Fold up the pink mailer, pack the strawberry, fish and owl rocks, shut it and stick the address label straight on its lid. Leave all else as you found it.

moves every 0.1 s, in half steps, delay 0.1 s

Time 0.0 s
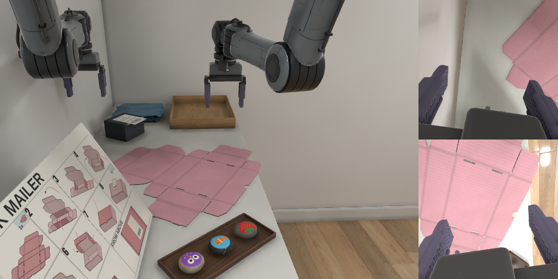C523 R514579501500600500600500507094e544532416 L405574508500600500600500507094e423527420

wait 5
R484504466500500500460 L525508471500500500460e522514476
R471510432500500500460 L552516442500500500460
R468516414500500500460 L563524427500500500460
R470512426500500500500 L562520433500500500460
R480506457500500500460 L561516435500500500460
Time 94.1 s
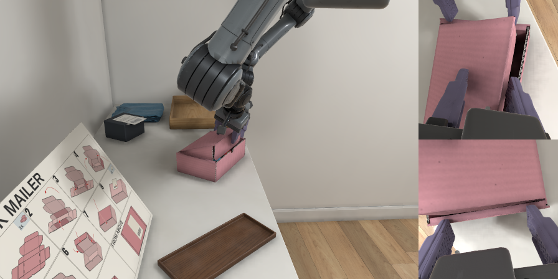C523 R520618536475586455412499548090e589513599 L518610511491584554581537455048e503534398

L506522494486500476500
L505520496484500471500
L506516494482500470500
L506514494483500472500
L502514496486500479500
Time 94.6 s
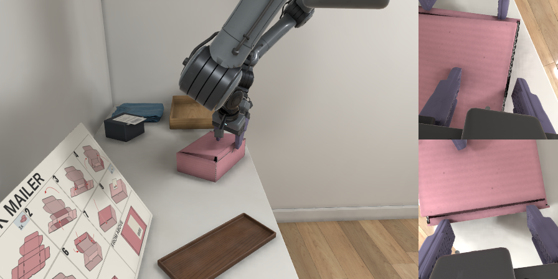C523 R520618536475586455412499548090e589513599 L520615510511590543587513452064e503535406

L502512496492500486500
L501512498
hold
hold
R488480514 L482470483496500500500
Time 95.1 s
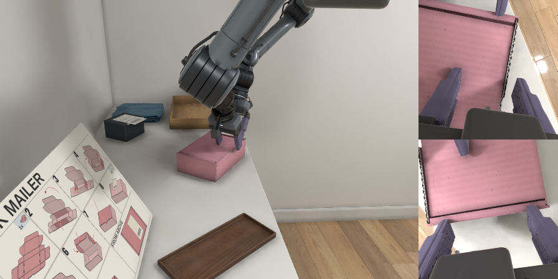C523 R520618536475586455412499548090e589513599 L520616510518590539587504452064e503536408

R472450526506502501460 L462436470493500501500
R440444526515504510460 L432426470495500502500
R427464524524506515460 L419440469494500499500
R423474519528508520500 L413448468494500499500
R419476522530508521500e465498492 L412450470495500502500
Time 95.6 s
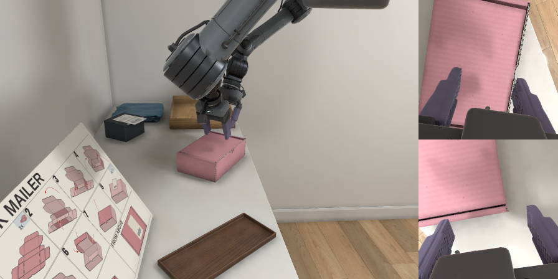C523 R507608542467589468415486550088e585510600 L505601502517592534588501452064e493527404

R419478524530508521460e463498489 L412450470493500501500
R418478521529508523466e463504484 L417452473493500501500
R422480521530508521500 L448472483
R424480522528508520500
R421478523527508522500 L502500501
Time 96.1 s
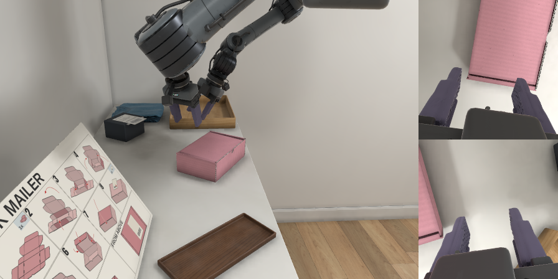C523 R487602547450586493423459548050e576510597 L486590495517594530588500452064e486519403

R419478522529508523500 L500500500
R419478522530508521500e450502470
R419480522530508521500e445498467
R419482522529508523500e442498461
R419488522529508523500
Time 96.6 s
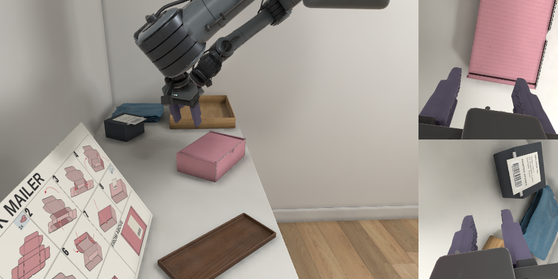C523 R462595554433571522439430537032e561511587 L486590495517594530588500452064e486519403

R419494522530508521500
R424496522526508519500
R454498513516504513500
R486500504506502506500
hold
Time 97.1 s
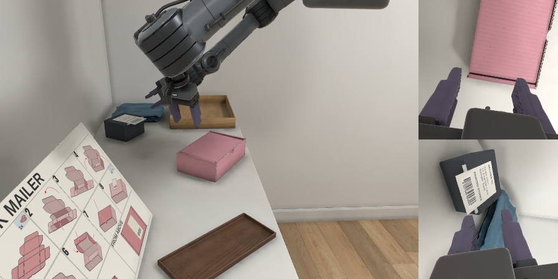C523 R445594559425553539453415524032e549512576 L486590495517594530588500452064e486519403

hold
hold
R500510500e497506501 L500510500e498506499
R500528500e497524501 L500526500e498524499
R500542500e500540500 L500542500e500538500
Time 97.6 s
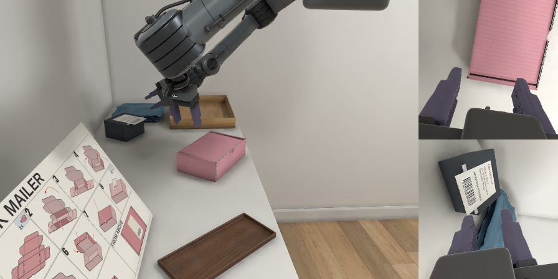C523 R445597559425553539453415524032e549515575 L486593495516594530588500452064e486522402

R500548500e499544497 L502548501e502544501
R500548500e500544496 L502548501e503544499
R500542500e501542498 L500542500e501540498
R501532498e502534505 L500530500e496536498
Re501518507 L498514499e496522498
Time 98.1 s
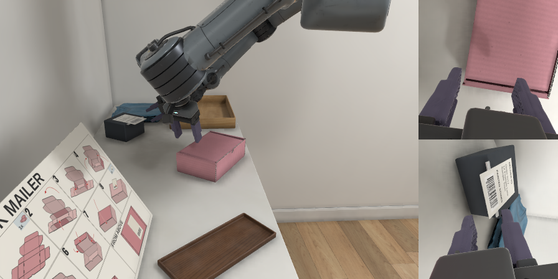C523 R445609559425553539453415524032e549526575 L486605495517594530588500452064e486533403

L498502499
hold
hold
hold
R468526508500498500500
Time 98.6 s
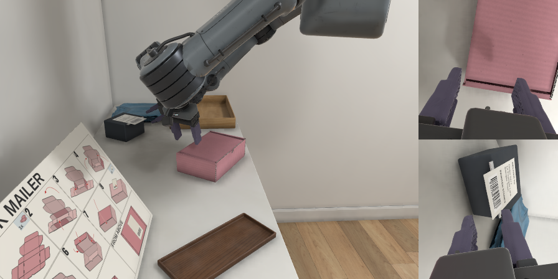C523 R445609559425553539453415524032e549527576 L486605495517594530588500452064e486534402

R438546516500496500500
R433534518
R446514523500498500468 L500500500
R464502519
R482496508
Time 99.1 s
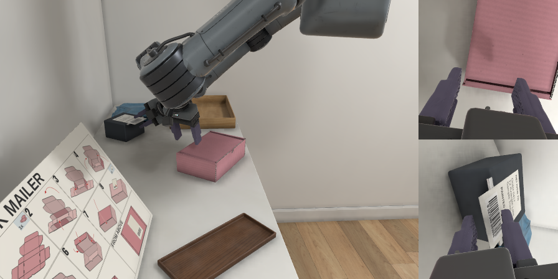C523 R430615564424553538453415523032e542531560 L486605495517594530588500452064e486534403

R495492502
R499488502
R499488502
R500490500
hold
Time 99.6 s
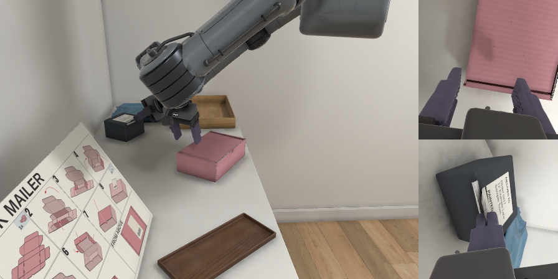C523 R429612565424552538453415524000e542530561 L486605495517594530588500452064e486534403

hold
hold
R512462486
R524426472
R540424465e518460571
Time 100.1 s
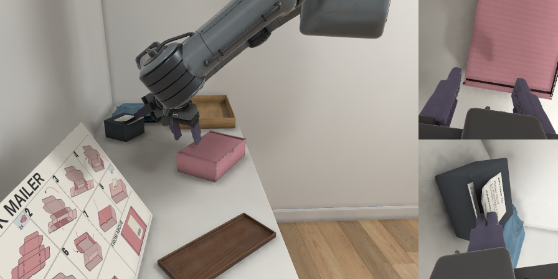C523 R432604562424553538453415523000e544526570 L486605495517594530588500452064e486534402

R554446452e520472554
R571470445500502500500e523486542
R584490450e524496531
R588498452500502500500e521496525
R588502452e511494517
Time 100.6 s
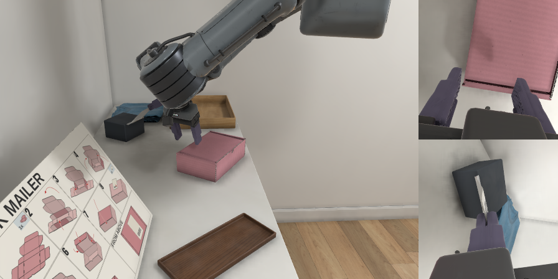C523 R452596549424553538453415524000e550522581 L486605495517594530588500452064e486534402

R586502451500502500500e503492511
R588502452e495490504
R588502452500504500500e489488496
R589500451e479484488
R589500451e472482480
